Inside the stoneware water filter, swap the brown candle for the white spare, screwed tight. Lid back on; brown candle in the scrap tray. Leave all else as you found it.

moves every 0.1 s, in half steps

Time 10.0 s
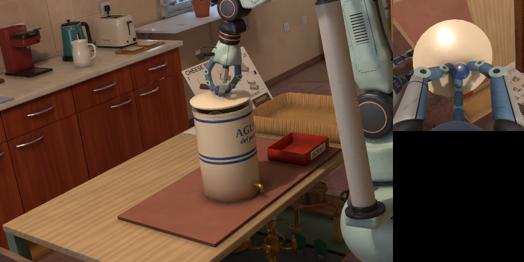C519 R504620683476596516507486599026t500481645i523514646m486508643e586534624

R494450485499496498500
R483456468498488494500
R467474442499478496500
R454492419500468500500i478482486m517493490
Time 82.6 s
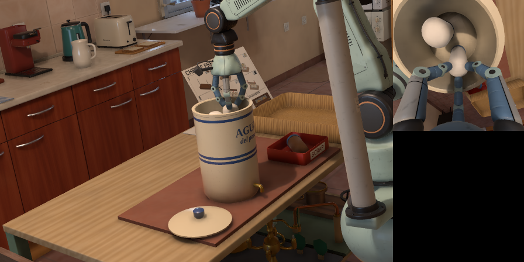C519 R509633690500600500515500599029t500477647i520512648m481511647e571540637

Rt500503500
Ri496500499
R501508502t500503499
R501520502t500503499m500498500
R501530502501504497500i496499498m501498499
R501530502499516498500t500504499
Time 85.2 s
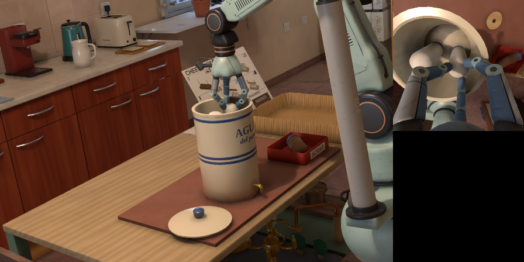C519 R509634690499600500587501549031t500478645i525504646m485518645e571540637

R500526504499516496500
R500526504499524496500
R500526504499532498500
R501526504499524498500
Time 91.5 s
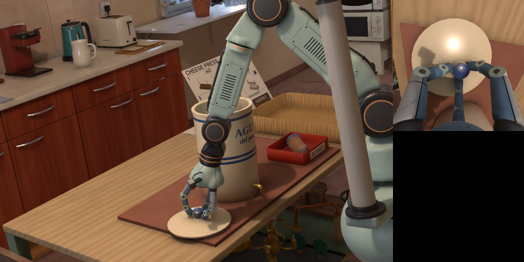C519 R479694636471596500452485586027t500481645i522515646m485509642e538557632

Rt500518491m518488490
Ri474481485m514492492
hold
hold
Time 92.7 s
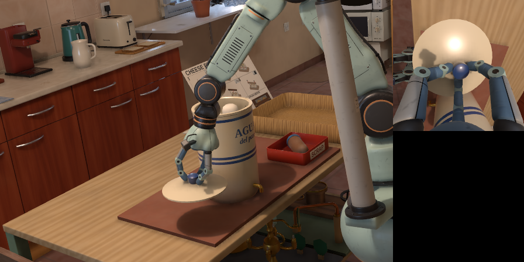C519 R479664636473596498451488586025t500480645i522514646m486508642e556544628

R502390499500498500500i476479484
R500390500
R501388502
R501392502500498500500
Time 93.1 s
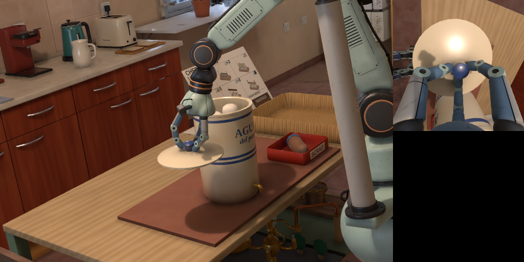C519 R480640636473596498450488586025t500480645i523513646m487508642e570538625

R500392500
R501392504
R509396518500506500500
R521410537500514500500
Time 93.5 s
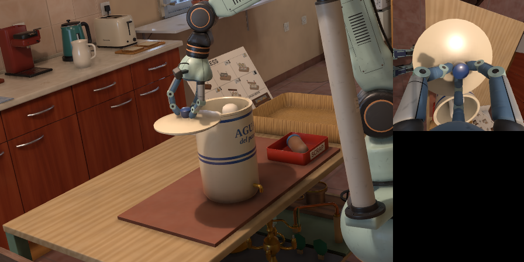C519 R481618639473596499452488587025t500480645i523513646m487508642e579535624

R535444564500522500500
R545476584500530500500
R550496592500536500500i476479484m516496491
R550504592500536500500
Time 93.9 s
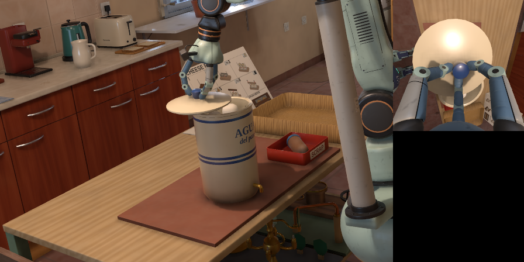C519 R490614657473596504473488596025t500480645i523513646m487508642e585534623

R549506590502536499500
R549506590502536499500
R548508587502534499500
R543512580502532499500
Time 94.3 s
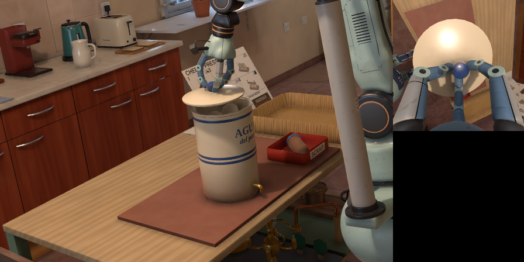C519 R500615674475596510495488599025t500480645i524512646m487508642e587534623

R530520555502522499500
R515526528502512499500
R506518511
hold
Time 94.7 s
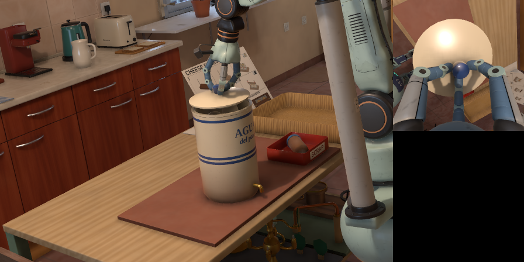C519 R504620683477596514507488599025t500480645i524512646m488508642e585534625

Ri476480485m514496492
hold
hold
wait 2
R502500499
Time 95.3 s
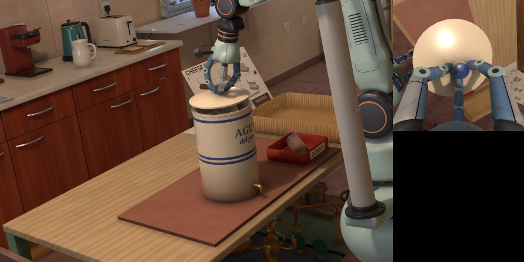C519 R504620683477596514507487599025t500480645i524512646m488508642e585534625

R502502499
R504504499499500503500
R504504499497500503500
R504502499
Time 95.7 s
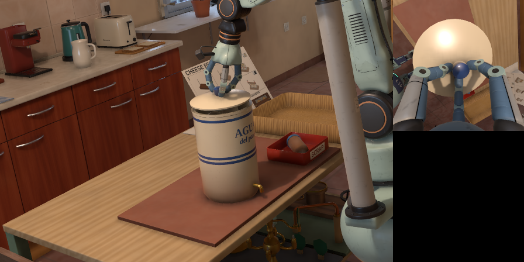C519 R504621683476596513507489599025t500480645i524512646m488508642e585534624

R503504497498500501500
R501504497
R502504499
R502506499t501518491i475480484m513495492
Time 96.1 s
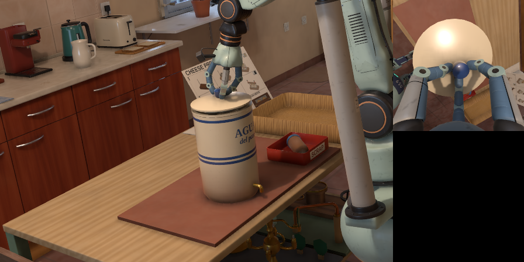C519 R505623682476596512507489599025t500480645i524512646m488508642e585534625

R502506499
R500506500
R500506500
R500506500
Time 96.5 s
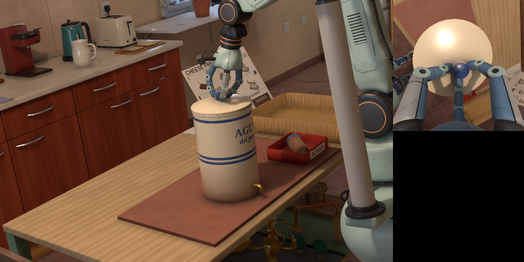C519 R505625682476596512507489599025t500480645i524512646m488508642e584534625

R502506499
R502506499
R500508500t501518491i475481484m512496493
R500496500t501518491
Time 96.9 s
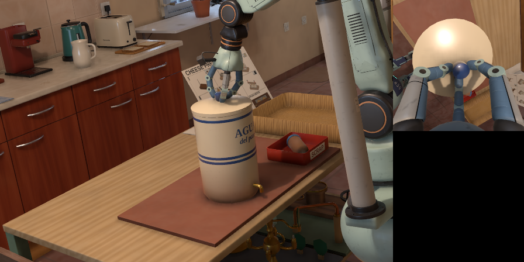C519 R505626682475596512507489599025t500480645i524512646m488508642e584534625

Rt501518491
Rt501518491i474480483
Rt501518491
Rt501518491
Rt501518492i474481484m511495494
R500500500t501510496i485489493m506497497
Rt500501500i498499500m501500500
Rt500498500i502501500m499501500
Rt500496500i503501500m497502500
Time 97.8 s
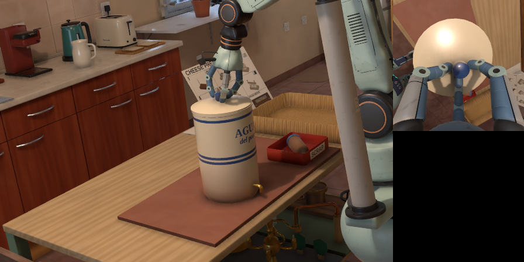C519 R505625682476596512507489599029t500478646i526514647m486509642e584535625

Rt500493500i504502499m493504501
Rt500491500i504503499m490505503
Rt500494501i501502500m491505504
Ri499500500m493504503
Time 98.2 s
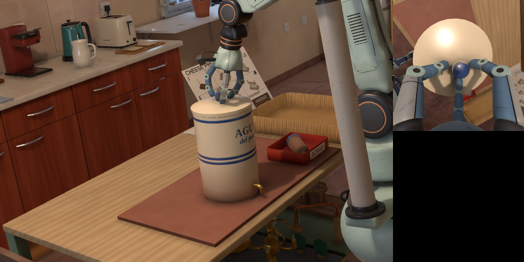C519 R505625682476596512507489599042t500470646i529516646m479513644e584535625

R502494499t500489501i507504501m483509503
R507478497498500501500t500478500i517510500m469517501
R509462495
R511454494m487508500
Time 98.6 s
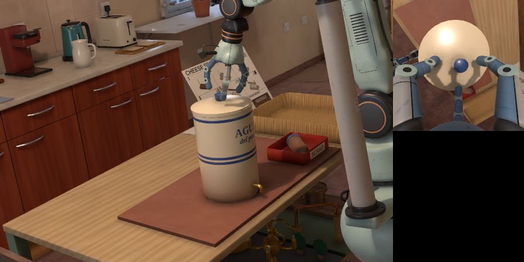C519 R506621682475596511507490599081t500452647i541523647m456526647e586534624

R511450494t500497500i504502500m499500500
R511444496t500495500i505503500m500500501
R513434495
R515420494m498501500
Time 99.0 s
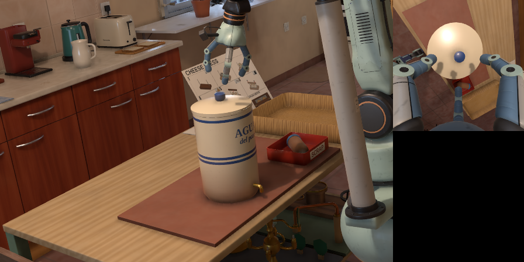C519 R509606680475596511507490599094t500445647i548527647m452528647e591533620

R516414492
R516420492
R512432493
R507450497
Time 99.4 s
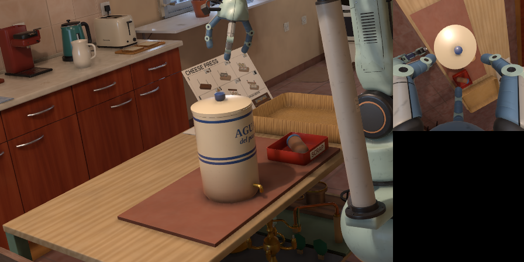C519 R512590679475596511507490599096t500444647i548528647m451528647e595533617

R504468499
R502486499
hold
hold
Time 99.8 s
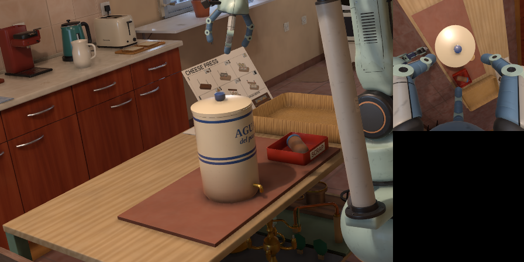C519 R512587679475596511507490599096t500444647i548528647m451528647e595533617

hold
hold
hold
hold
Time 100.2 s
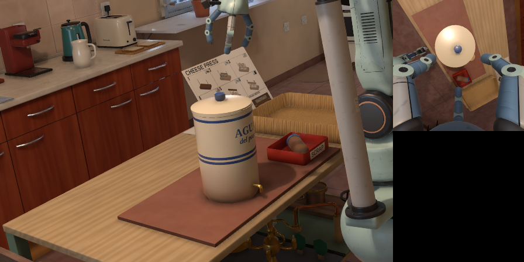C519 R512587679475596511507490599096t500444647i548528647m451528647e595533617

hold
hold
hold
hold
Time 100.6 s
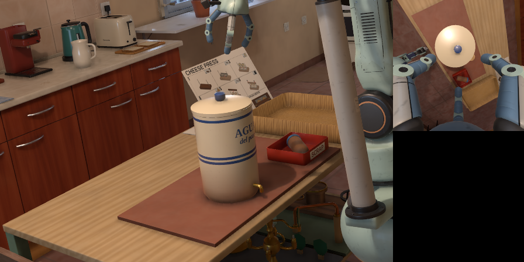C519 R512587679475596511507490599096t500444647i548528647m451528647e595533617

done
